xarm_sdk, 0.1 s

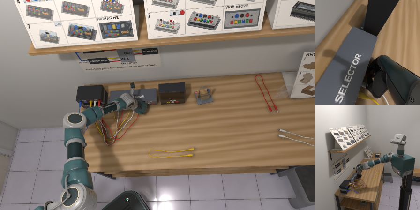R 443 -585 19, 46 15 -88, -60 -67 -43, 0, tips 9 37 104, 19 55 108, 6 45 62, -10 43 56, -22 42 51. Base. Camera -161 -434 1276, 38 -18 -91, -61 -79 -10
arm.set_servo_cartesian([443.2, -585.4, 19.4, -154.0, -12.6, -47.9])
arm.set_gripper_position(0)
arm.move_thumb(8.7, 37.4, 104.0)
arm.move_index(18.6, 55.4, 108.1)
arm.move_middle(6.4, 45.1, 62.4)
arm.move_ring(-10.1, 43.1, 56.1)
arm.move_little(-22.0, 41.9, 50.9)
base.move(0.0, 0.0, 0.0)

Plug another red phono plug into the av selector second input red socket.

arm.set_servo_cartesian([454.3, -590.5, 19.9, -153.8, -13.0, -47.3])
arm.move_thumb(19.7, 56.1, 92.4)
arm.move_index(23.5, 34.4, 92.3)
arm.move_middle(6.4, 45.2, 62.7)
arm.move_ring(-10.5, 43.3, 55.5)
arm.move_little(-22.1, 41.8, 51.2)
base.move(0.1, 0.0, 0.0)
